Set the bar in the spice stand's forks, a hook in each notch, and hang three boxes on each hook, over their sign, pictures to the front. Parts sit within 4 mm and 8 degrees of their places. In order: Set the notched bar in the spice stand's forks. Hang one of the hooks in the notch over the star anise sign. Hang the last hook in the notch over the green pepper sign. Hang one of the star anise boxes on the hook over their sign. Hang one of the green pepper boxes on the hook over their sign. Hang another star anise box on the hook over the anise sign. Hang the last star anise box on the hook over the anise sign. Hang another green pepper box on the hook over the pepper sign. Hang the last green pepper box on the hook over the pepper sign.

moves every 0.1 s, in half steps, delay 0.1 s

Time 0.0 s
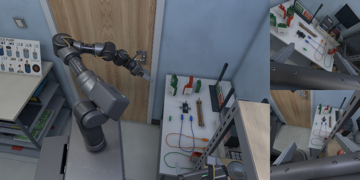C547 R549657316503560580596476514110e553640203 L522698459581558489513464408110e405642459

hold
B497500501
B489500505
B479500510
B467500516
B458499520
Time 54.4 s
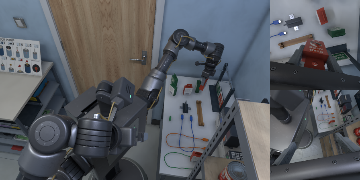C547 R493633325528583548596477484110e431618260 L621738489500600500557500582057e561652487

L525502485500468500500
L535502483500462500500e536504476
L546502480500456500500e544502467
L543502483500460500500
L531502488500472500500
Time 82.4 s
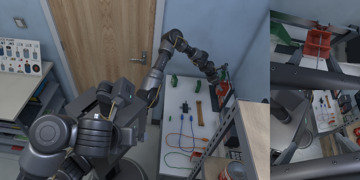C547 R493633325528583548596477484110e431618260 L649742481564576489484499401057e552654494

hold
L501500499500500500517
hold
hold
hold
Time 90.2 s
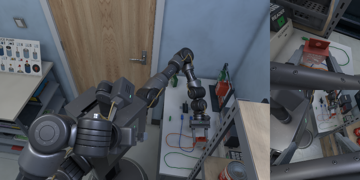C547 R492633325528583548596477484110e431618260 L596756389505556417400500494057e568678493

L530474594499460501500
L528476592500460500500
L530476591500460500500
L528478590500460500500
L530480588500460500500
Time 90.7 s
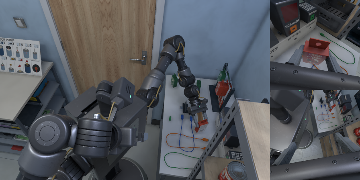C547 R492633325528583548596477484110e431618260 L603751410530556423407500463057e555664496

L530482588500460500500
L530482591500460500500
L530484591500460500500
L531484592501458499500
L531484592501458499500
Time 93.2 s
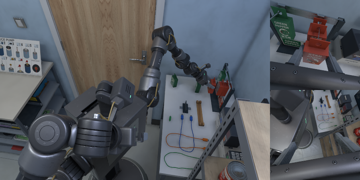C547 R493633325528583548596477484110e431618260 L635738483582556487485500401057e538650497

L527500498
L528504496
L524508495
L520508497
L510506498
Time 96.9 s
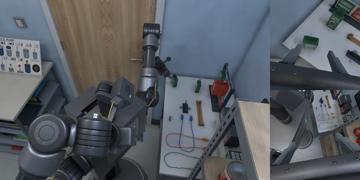C547 R492633325528583548596477484110e431618260 L569757525565574517526500403074e521646497

L503532517500496503500
L505522510500496503500
hold
hold
hold
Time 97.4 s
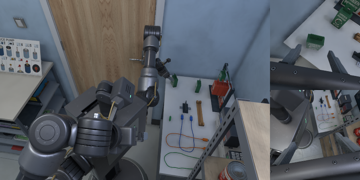C547 R493633325528583548596477484110e431618260 L569762528563576518528500404074e522649499

hold
hold
L513516507
L527536512500502500500
L543554516
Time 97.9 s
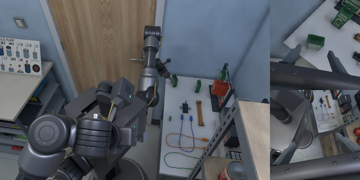C547 R492633325528583548596477484110e431618260 L571764528563575518528500404074e523650500

L549558515
L541548511
L527532506
L511514502
hold
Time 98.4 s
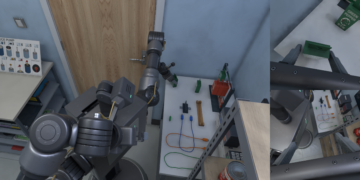C547 R493633326528583548596477484110e431618260 L580775531563576518527500404074e530662504

hold
L500500500500500500497
hold
hold
L499500499500500500497
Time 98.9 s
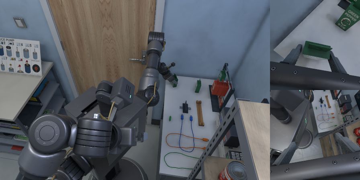C547 R493633325528583548596477484110e431618260 L580775532563576518527500404071e530662504

hold
L499498499500500500497
hold
L500500500500500500497
hold
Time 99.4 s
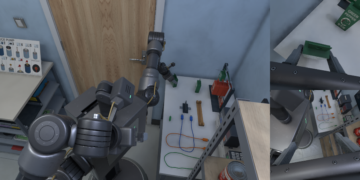C547 R492633325528583548596477484110e431618260 L580775531563576518527500404062e530662504

L500500500500500500497
hold
L500500500500500500497
hold
L500500500500500500497
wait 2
L500496500
L501478499
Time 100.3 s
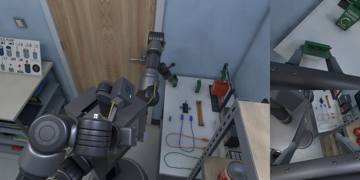C547 R492633325528583548596477484110e431618260 L580775531563576518527500404057e530662504

L506456497500502500500
L520428491500508500500
L535412483500512500500
L557408474500516500500
L574420468500520500500
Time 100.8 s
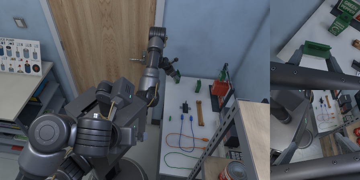C547 R492633325528583548596477484110e431618260 L585760529564576514522500402057e531651499

L589432463499522499500
L594444464500522500500
L601450466501522499500
L604458465501522499500
L608466464499522499500
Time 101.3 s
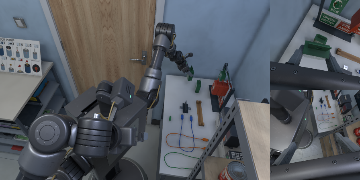C547 R492633325528583548596477484110e431618260 L608745521565576503503501400057e540641490

L608472467499522499500
L607480471500520500500
L600486476500516500500
L580492482500510500500
L553494487500506497500
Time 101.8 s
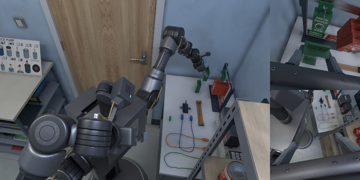C547 R493633325528583548596477484110e431618260 L634740513564576491487500401057e552644488

L525496494
hold
L500498500
hold
hold
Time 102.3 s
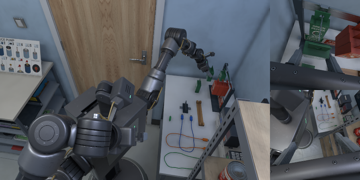C547 R492633325528583548596477484110e431618260 L639739512565575490485500401057e555647487

L511502500
L521504498
L532504498
L539506496
L546506491
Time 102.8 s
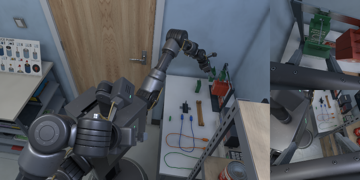C547 R492633325528583548596477484110e431618260 L644740512565575490485500401057e557649487

L548510490
L542508493501500501500
L530508495
L514502497500500500500
hold
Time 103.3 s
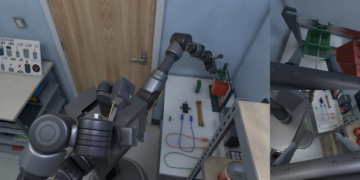C547 R493633325528583548596477484110e431618260 L654742510564576490485500401057e564654487

hold
L499498501
hold
hold
L500500500500500500517
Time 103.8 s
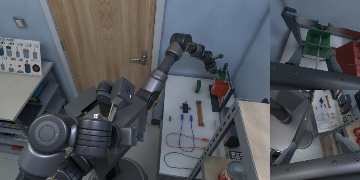C547 R493633325528583548596477484110e431618260 L654742511565576490485500401057e564654487

hold
hold
hold
L492494500
L476484502
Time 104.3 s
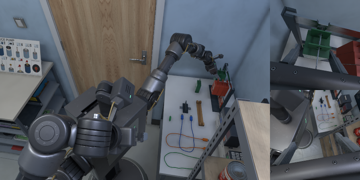C547 R493633325528583548596477484110e431618260 L653742511565576490485500401074e564654487

L462474505
L455472507
L455476507500502497500
L461484507498502496500
L455496507498502493500e473486508
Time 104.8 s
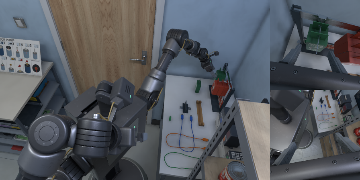C547 R492633325528583548596477484110e431618260 L644737512566575490484500401074e558648487

L438512513498502490500
L421530514498502487500
L417546515497502483500
L418560517495504482500
L426572515495504482500
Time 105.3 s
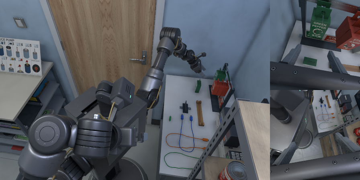C547 R492633325528583548596477484110e432618260 L627743515573567488483500401074e548648492

L435578513497504483500
L444580510497502486500
L458570507497502489500
L473554505498500493500
L487534502
